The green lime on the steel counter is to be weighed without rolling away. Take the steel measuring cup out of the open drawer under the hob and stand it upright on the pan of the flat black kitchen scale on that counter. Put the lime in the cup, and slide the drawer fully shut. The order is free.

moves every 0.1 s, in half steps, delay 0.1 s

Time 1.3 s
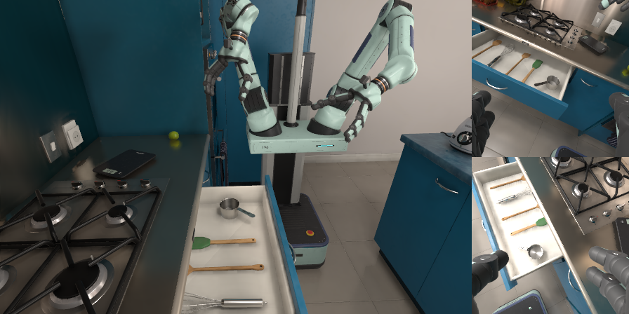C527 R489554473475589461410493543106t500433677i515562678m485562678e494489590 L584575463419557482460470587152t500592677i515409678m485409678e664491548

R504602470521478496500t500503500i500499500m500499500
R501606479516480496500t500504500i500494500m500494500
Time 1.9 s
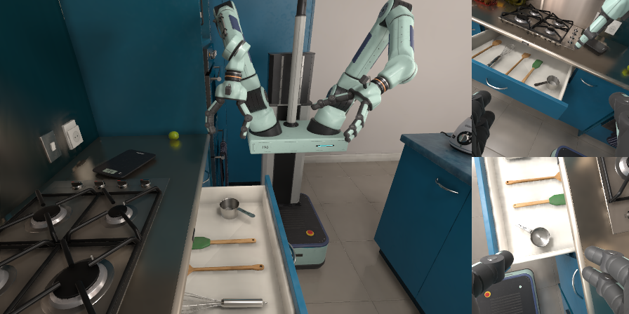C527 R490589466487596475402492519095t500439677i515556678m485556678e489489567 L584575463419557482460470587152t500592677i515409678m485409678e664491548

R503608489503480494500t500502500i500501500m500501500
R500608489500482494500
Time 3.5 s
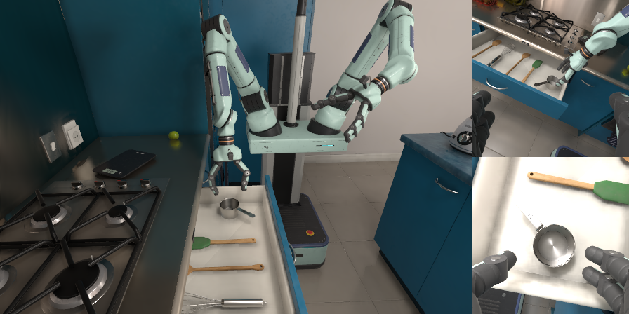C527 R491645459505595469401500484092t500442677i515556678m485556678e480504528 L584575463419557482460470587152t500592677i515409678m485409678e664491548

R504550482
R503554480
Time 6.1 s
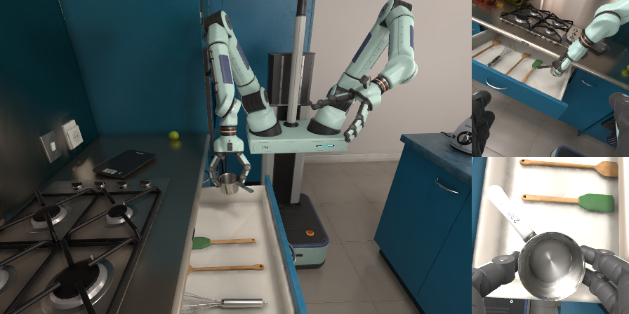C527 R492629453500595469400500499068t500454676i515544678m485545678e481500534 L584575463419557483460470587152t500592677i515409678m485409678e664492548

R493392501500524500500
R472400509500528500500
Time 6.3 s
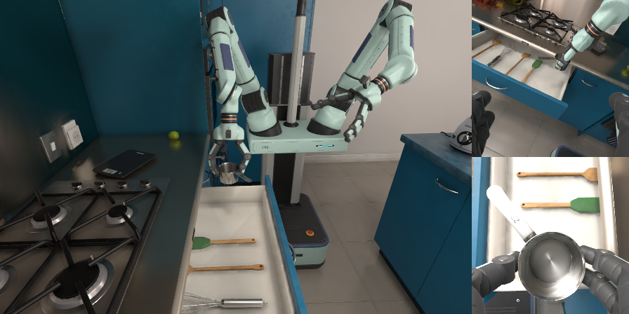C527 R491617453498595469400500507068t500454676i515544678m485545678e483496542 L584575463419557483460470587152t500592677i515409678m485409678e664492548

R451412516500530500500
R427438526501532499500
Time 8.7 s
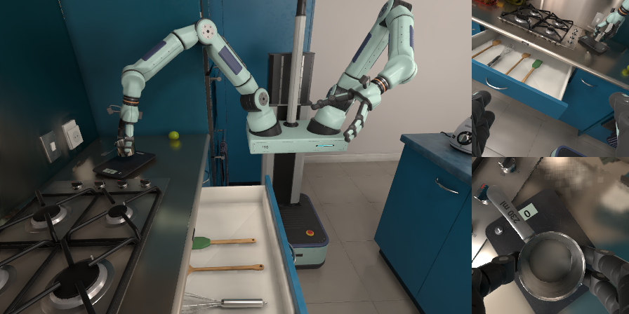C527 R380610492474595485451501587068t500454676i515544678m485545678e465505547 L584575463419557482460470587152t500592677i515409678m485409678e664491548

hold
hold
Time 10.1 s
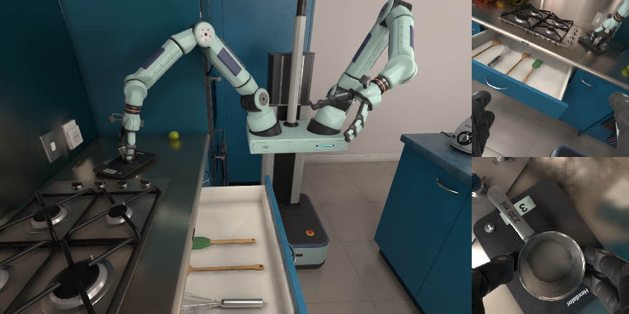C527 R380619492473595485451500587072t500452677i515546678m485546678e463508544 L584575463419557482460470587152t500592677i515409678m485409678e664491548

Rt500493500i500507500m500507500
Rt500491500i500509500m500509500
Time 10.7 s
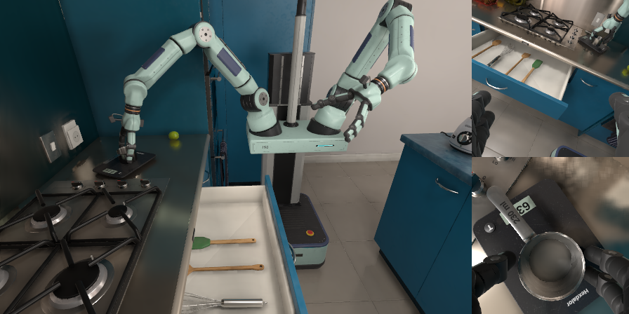C527 R380619492473595485451500587092t500442677i515556678m485556678e463508544 L584575463419557482460470587152t500592677i515409678m485409678e664491548

R517454503511498506500
R528438508514498508500
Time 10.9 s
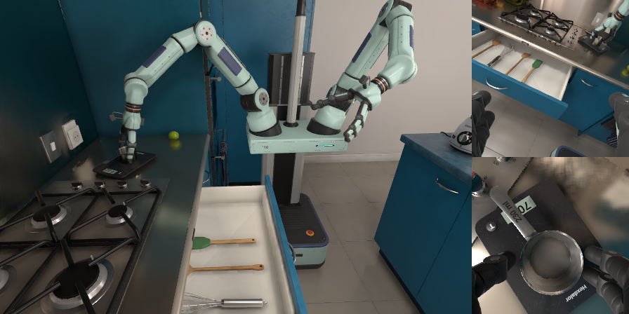C527 R381616492472595488451497587091t500442677i515556678m485556678e464507545 L584575463419557482460470587152t500592677i515409678m485409678e664491548

R533436518517504508500t500501500i500499500m500499500
R530456524517516508500t500505500i500495500m500495500
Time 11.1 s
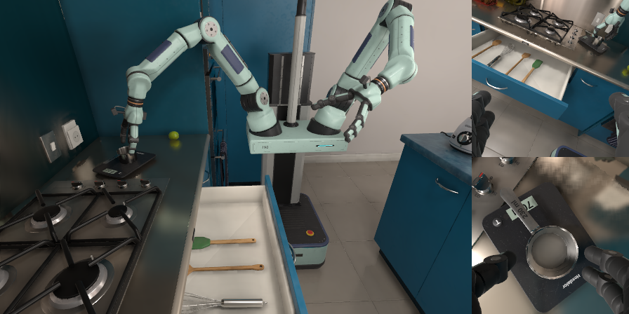C527 R384609494469595492451491586091t500443677i515556678m485556678e468503546 L584575463419557482460470587152t500592677i515409678m485409678e664491548

R526478528514528508500t500508500i500492500m500492500
R523494534511536508500t500510500i500489500m500489500
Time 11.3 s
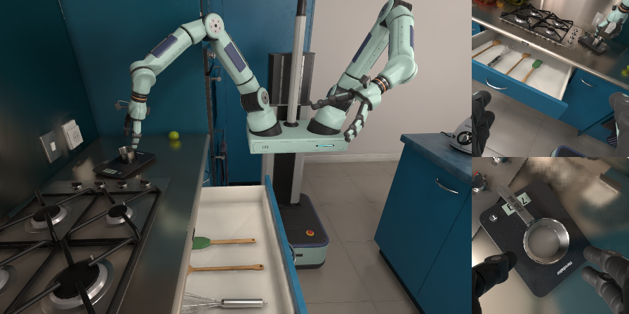C527 R387605497465594500458484589086t500445677i515553678m485554678e472500548 L584575463419557482460470587152t500592677i515409678m485409678e664491548

R524502541510538510500t500502500i500498500m500498500
R524504544509538511500t500507499i500494499m500494499
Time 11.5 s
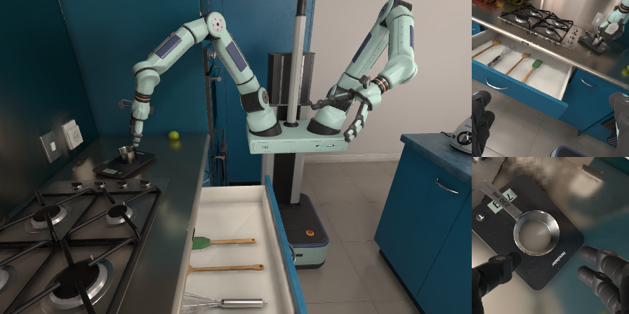C527 R390604501463593508471480594074t500451677i515547678m485547678e474499548 L584575463419557482460470587152t500592677i515409678m485409678e664491548

R524504544507538510500t500502500i500498500m500498500
R524504544506538508500t500503500
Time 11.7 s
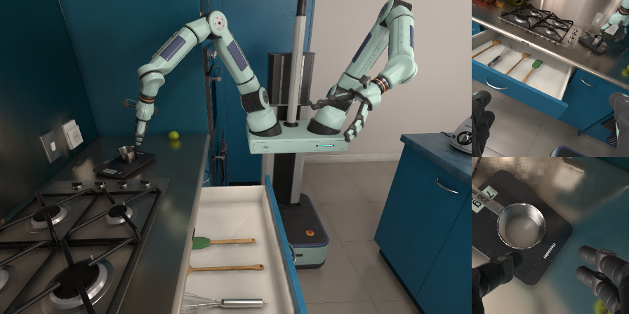C527 R392605506461591516485476596070t500453676i515546678m485546678e475498548 L584575463419557482460470587152t500592677i515409678m485409678e664491548

R524504544506538508500t500508499i500493499m500493499
R524504544504538507500t500502500i500499500m500499500
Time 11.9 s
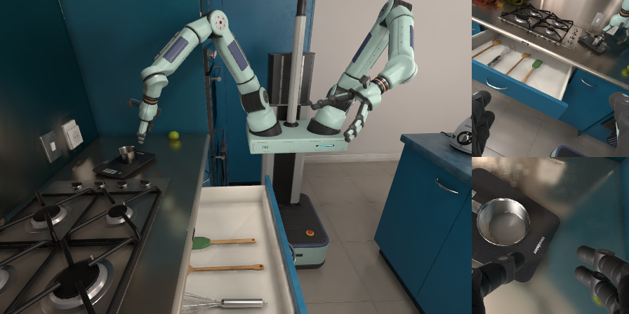C527 R395605511461589523500475597068t500454677i515545678m485545678e476498548 L584575463419557482460470587152t500592677i515409678m485409678e664491548

R524504544501538507500t500499500
R524504544501538507500
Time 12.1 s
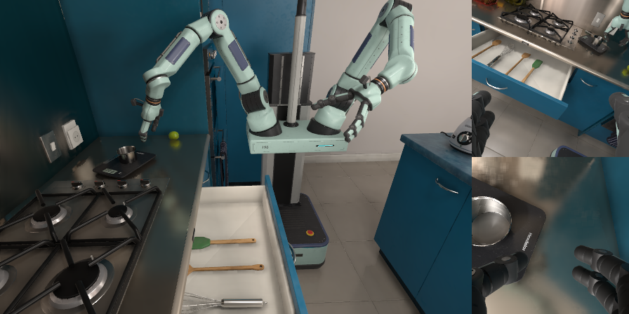C527 R398605516462588530514474595062t500458676i515542678m485542678e477497548 L584575463419557482460470587152t500592677i515409678m485409678e664491548

R523504545501538507500
R523504545500538506500
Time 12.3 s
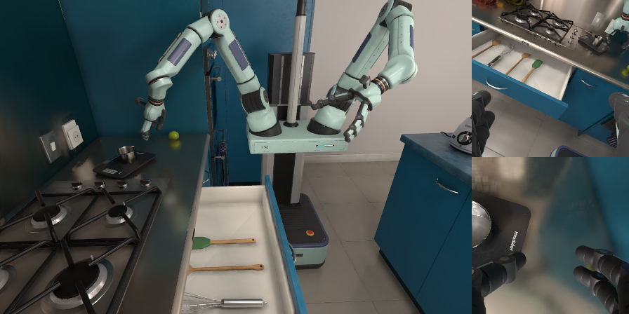C527 R400606521464587535528474592066t500455676i515543678m485544678e477497549 L584575463419557482460470587152t500592677i515409678m485409678e664491548

R523504545497538503500
R522504544497538503500
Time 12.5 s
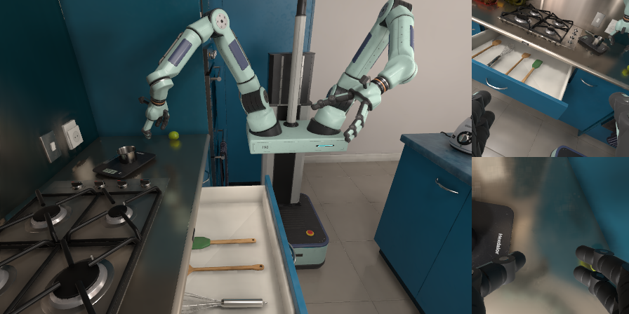C527 R403606526468586539542476588066t500455676i515544678m485544678e478496550 L584575463419557482460470587152t500592677i515409678m485409678e664491548

R522504544497540503500
R522504544496538501500
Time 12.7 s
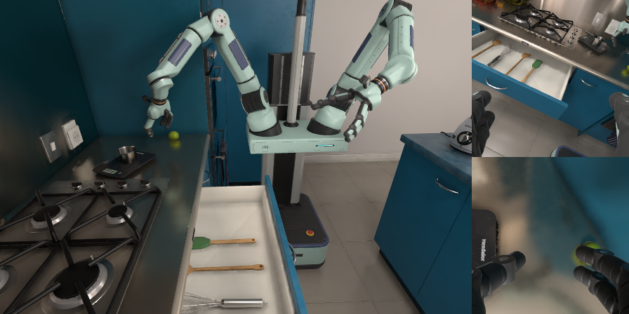C527 R405607531472586542554478581066t500455676i515544678m485544678e478496551 L584575463419557482460470587152t500592677i515409678m485409678e664491548

R520502542496536501500
R516502532497528500500
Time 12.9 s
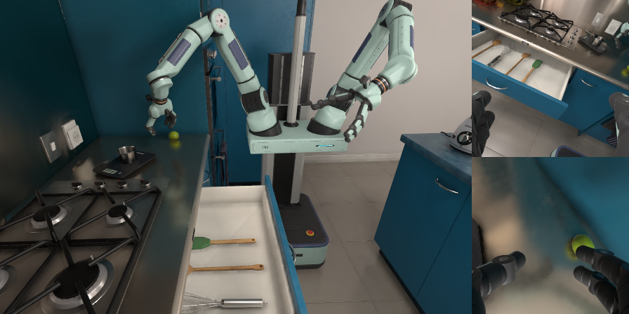C527 R408607535478587544565479573066t500455676i515544678m485544678e478496552 L584575463419557483460470587152t500592677i515409678m485409678e664491548

R510502521499520499500
R507502515499516499500e508498489
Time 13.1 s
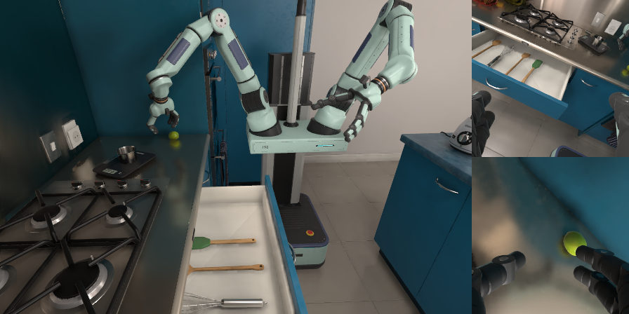C527 R409607539482587545572480566066t500455676i515544678m485544678e478496554 L584575463419557482460470587152t500592677i515409678m485409678e664491548

R507502515499514499500e515496481
R509500517497514500500e515496481
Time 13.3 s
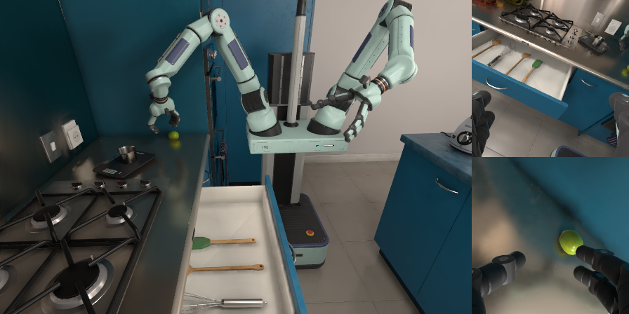C527 R410608540485588546576480563066t500455676i515544678m485544678e478496553 L584575463419557482460470587152t500592677i515409678m485409678e664491548

R512500523497518500500e515496484
R516502532496528499500e514498483
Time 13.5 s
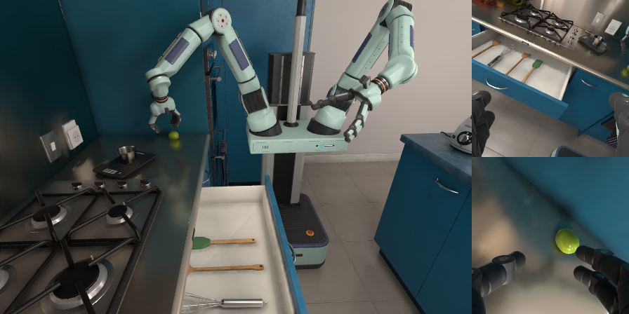C527 R411608542488588545579481558066t500455676i515544678m485544678e480495551 L584575463419557482460470587152t500592677i515409678m485409678e664491548

R516502535496530499500e511500483
R512500528497524497500e506500489
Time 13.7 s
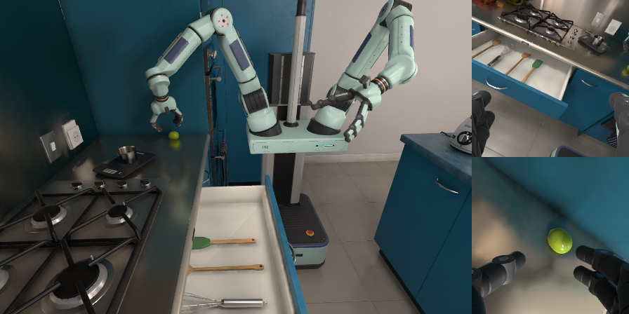C527 R413608546493589545585482549066t500455676i515544678m485544678e481495550 L584575463419557482460470587152t500592677i515409678m485409678e664491548

R509500517497516497500e501502493
Re500502497
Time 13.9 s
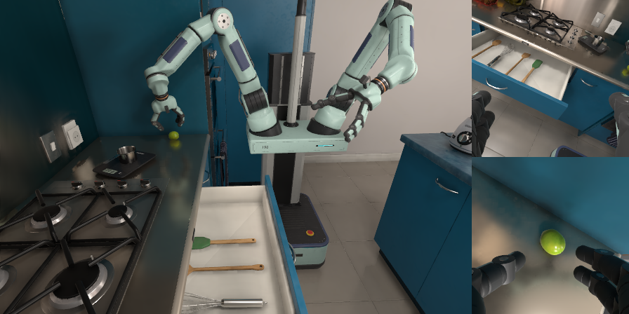C527 R414608548498590544588481543066t500455676i515544678m485544678e482495549 L584575463419557482460470587152t500592677i515409678m485409678e664491548

hold
hold
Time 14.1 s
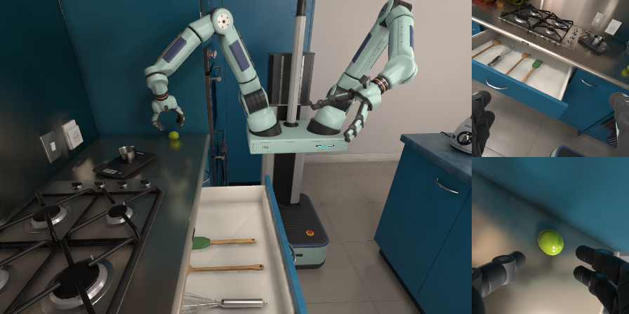C527 R415608549499590544589481541066t500455676i515544678m485544678e482495548 L584575463419557482460470587152t500592677i515409678m485409678e664492548

R500508506500492500500m500499500
R500518514500484500500
R502526521497478500500
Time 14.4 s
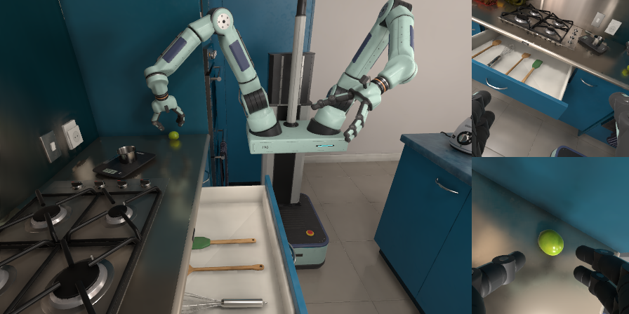C527 R415609549498590544588481543066t500455676i515544678m485544678e482495549 L584575463419557482460470587152t500592677i515409678m485409678e664492548

R500530523496474499500
R500536523496478499500
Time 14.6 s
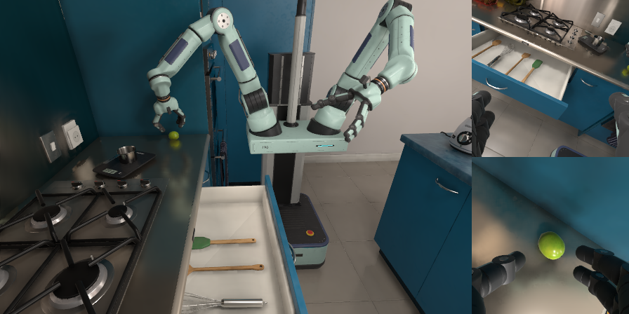C527 R415612551494590543584481550066t500455676i515544678m485543678e482494552 L584575463419557483460470587152t500592677i515409678m485409678e664492548

R499540521497484500500
R496540518
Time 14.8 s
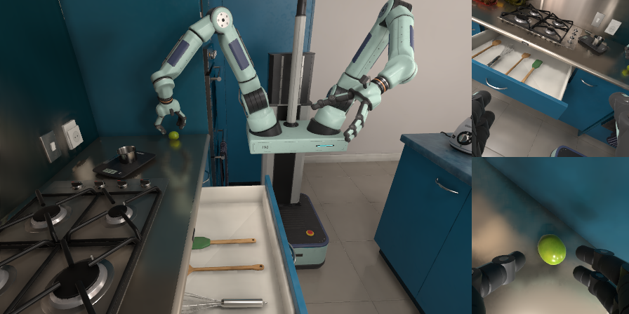C527 R415616554491591541580482558066t500455676i515544678m485543678e481494554 L584575463419557482460470587152t500592677i515409678m485409678e664492548

R496540518t500501500i500498500m500498500
R496534516t500505500i500495500m500495500
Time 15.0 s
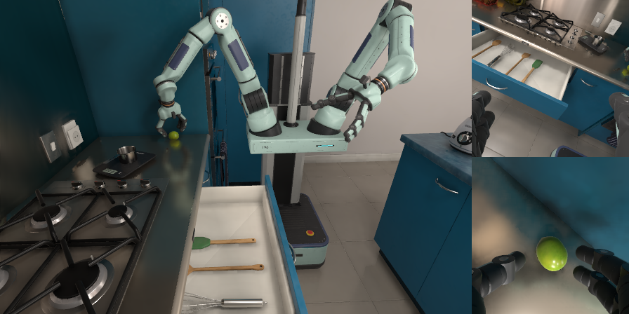C527 R414620556490591540578482560066t500455676i515544678m485543678e481495551 L584575463419557482460470587152t500592677i515409678m485409678e664492548

R497526511t500508500i500491500m500492500
R497512506t500511500i500489500m500489500
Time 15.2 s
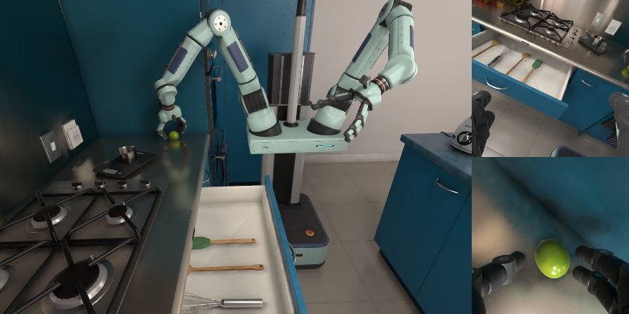C527 R414624558490591540578482560063t500456676i515542678m485542678e480496547 L584575463419557482460470587152t500592677i515409678m485409678e664492548

Rt500512500i500488500m500488500
R500500500t500512500i500488500m500488500
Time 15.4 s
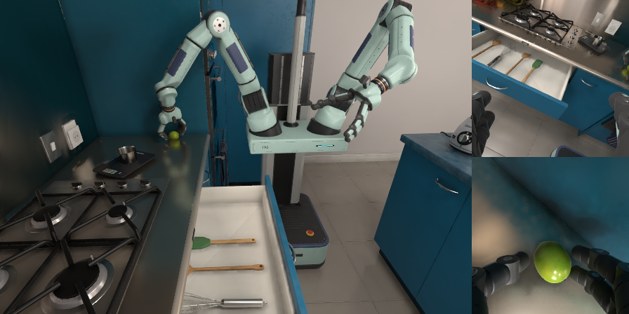C527 R414626559490591540578482560051t500462676i515536678m485536678e479497545 L584575463419557482460470587152t500592677i515409678m485409678e664492548

Rt500500501i500488500m500503500
Rt500502499i500500499m500497499
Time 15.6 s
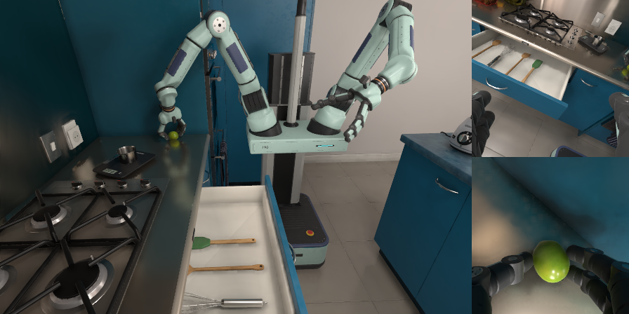C527 R413626558490591540578482560041t500467677i515529678m485532679e479497545 L584575463419557482460470587152t500592677i515409678m485409678e664492548

Rt500506498i500499499m500495498
Rt500511497i500497498m500492498
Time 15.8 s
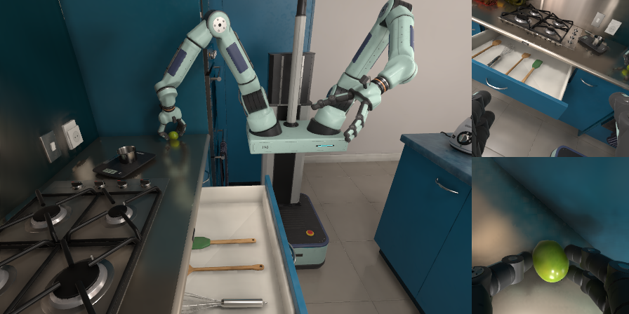C527 R414626559490591540578482560042t500466677i515528678m485532678e479497545 L584575463419557482460470587152t500592677i515409678m485409678e664491548

Rt500509498m500494499
Ri500495498m500493498
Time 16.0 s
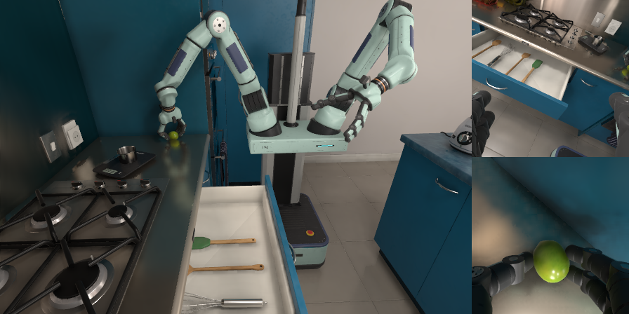C527 R413626558490591540578482560040t500468677i515529678m485532678e479497545 L584575463419557482460470587152t500592677i515409678m485409678e664492548

Rt500506498i500496499m500494499
R500496500t500505498i500497499m500495499
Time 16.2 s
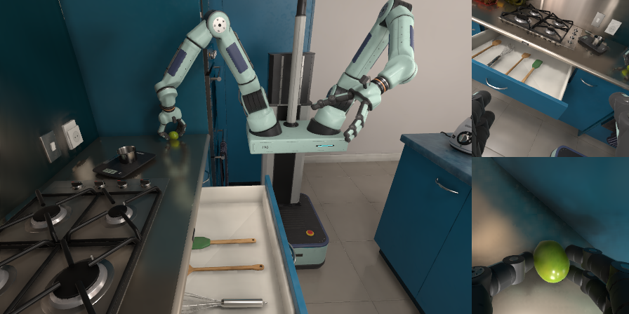C527 R414626559490591540578482560040t500468677i515529678m485532678e479497545 L584575463419557482460470587152t500592677i515409678m485409678e664492548

R500474497500494500500
R501456496500490503500t500507498m500494499
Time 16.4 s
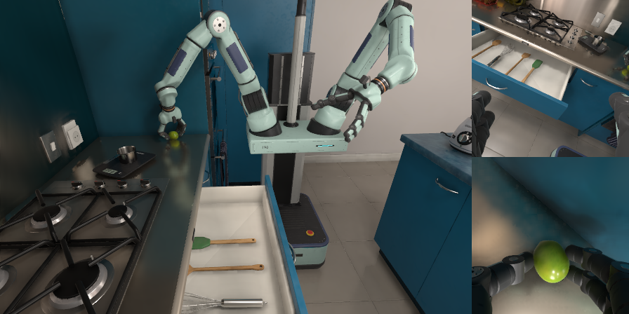C527 R413625558490591540577482561040t500468676i515529678m485532678e479497545 L584575463419557482460470587152t500592677i515409678m485409678e664492548

R503464497500492503500t500508498i500496499m500493499
R501480496500496500500
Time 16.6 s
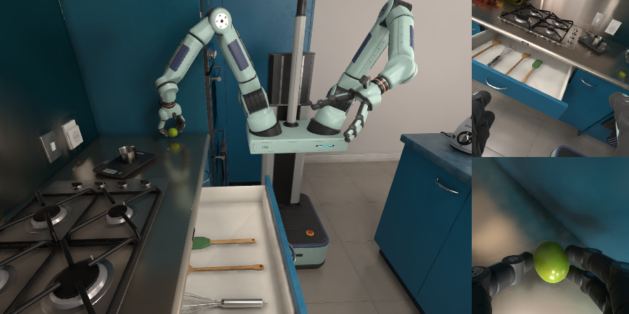C527 R414620558487591539575483564040t500468676i515529678m485532678e481494553 L584575463419557483460470587152t500592677i515409678m485409678e664492548

R499488496t500509498i500495499m500492498
R500488497500498500500
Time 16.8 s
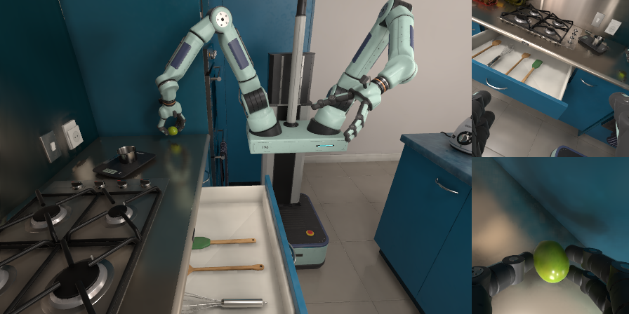C527 R414618557487591539574483565040t500468676i515529678m485532678e481493557 L584575463419557483460470587152t500592677i515409678m485409678e664492548

R500486497501496501500i500494499e503496517
R500486497501496501500e504496510
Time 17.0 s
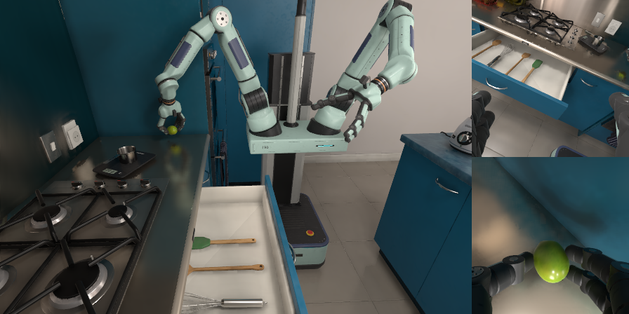C527 R414617557486591539574483566039t500468676i515529678m485531678e481493560 L584575463419557483460470587152t500592677i515409678m485409678e664492548

R499488496e506496511
R500490497500498500500e503498514
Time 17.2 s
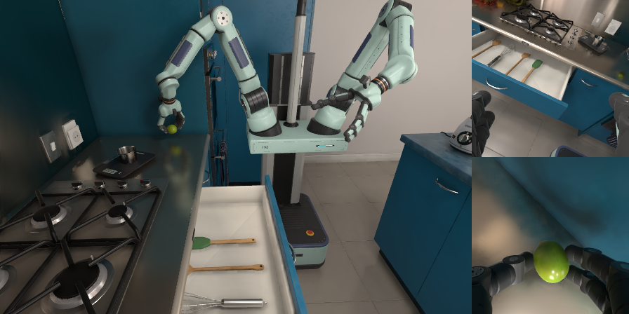C527 R413616557485591539573483567039t500468676i515528678m485531678e481493561 L584575463419557482460470587152t500592677i515409678m485409678e664491548

R501490499500498500500e504496504
R503490497501496499500e517494480
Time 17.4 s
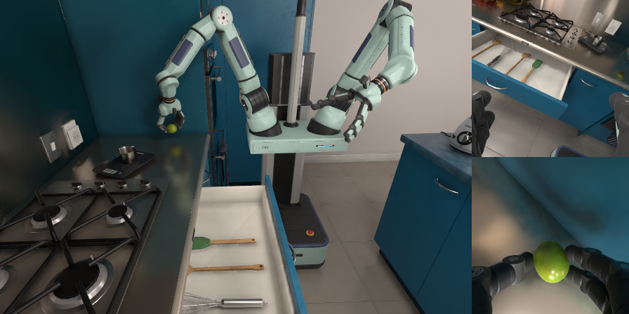C527 R413615556485591539572483567039t500468676i515528678m485531678e482493563 L584575463419557482460470587152t500592677i515409678m485409678e664492548

R503490497e527494462
R500488497500498500500e531494454
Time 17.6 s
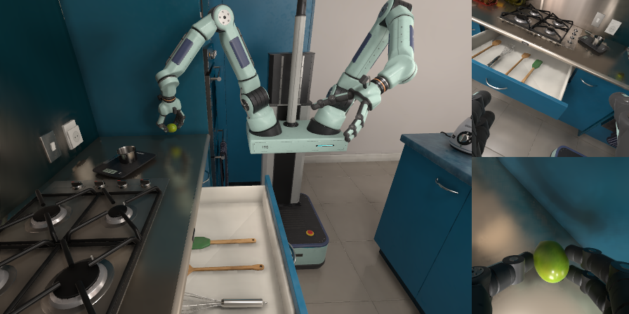C527 R414614556485591539571483568039t500468676i515528678m485531678e483492561 L584575463419557482460470587152t500592677i515409678m485409678e664491548

R497486497500498503500e531494457
R497486497500496503500e525496469
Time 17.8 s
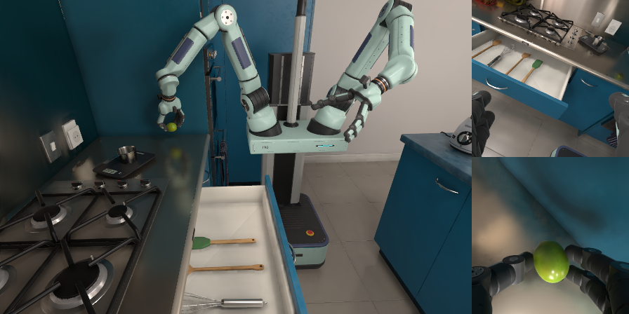C527 R413612556484591539571483569039t500468676i515528678m485531678e486492556 L584575463419557482460470587152t500592677i515409678m485409678e664492548

R500488497e518496481
R500488497500498500500e514498489
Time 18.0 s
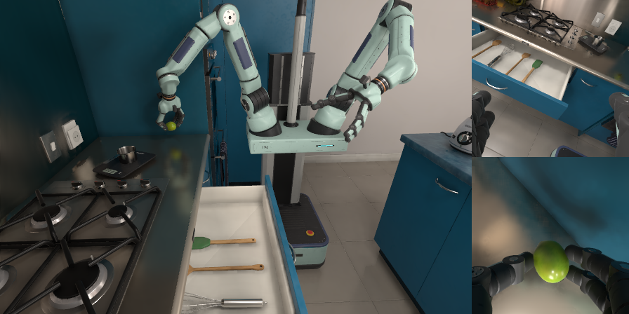C527 R413611556483591538570484570039t500468676i515528678m485531678e489491552 L584575463419557482460470587152t500592677i515409678m485409678e664491548

R499488496500496500500e515498490
R493470476499488501500e524496487
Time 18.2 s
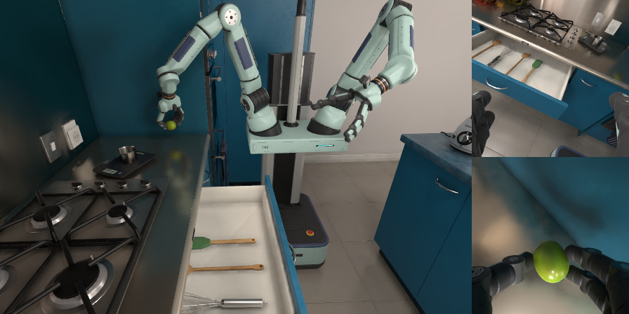C527 R413610555482591538569484570039t500468676i515528678m485531678e490491551 L584575463419557482460470587152t500592677i515409678m485409678e664491548

R483448446500478503500e534492486
R474448424501474504500e518496490
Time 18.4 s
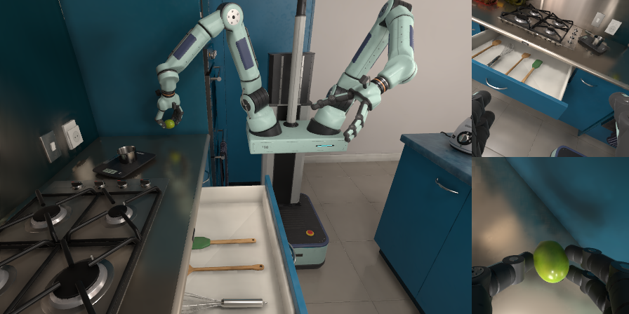C527 R412606552479591537565485574039t500468676i515528678m485531678e493490550 L584575463419557482460470587152t500592677i515409678m485409678e664492548

R468468413501474504500e491502497
R467488417500478503500e476508499
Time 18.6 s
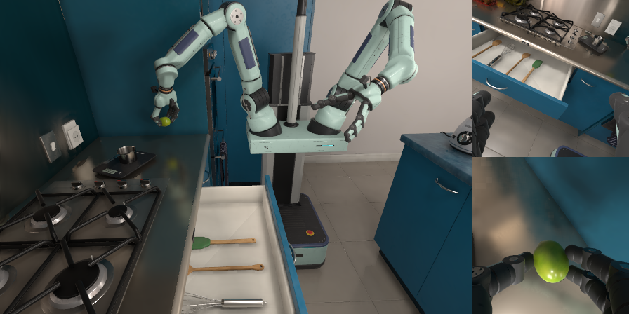C527 R409601543474590535558485580039t500468676i515528678m485531678e495490549 L585575463419557482460470587152t500592677i515409678m485409678e664492548

R470496431500482503500e476510487
R474498438499484504500e491512463
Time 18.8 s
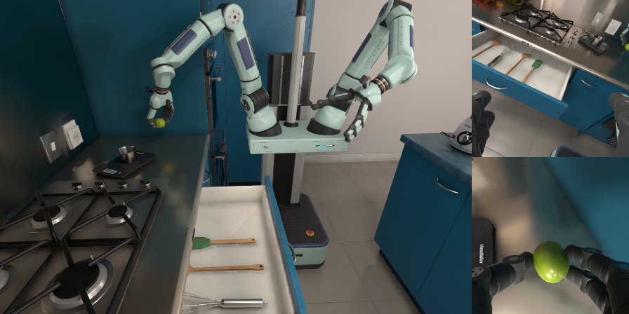C527 R405600534471590533551485585039t500468676i515528678m485531678e493491548 L584575463419557482460470587152t500592677i515409678m485409678e664491548

R473500431499484504500e502516443
R465500415499480504500e498524436
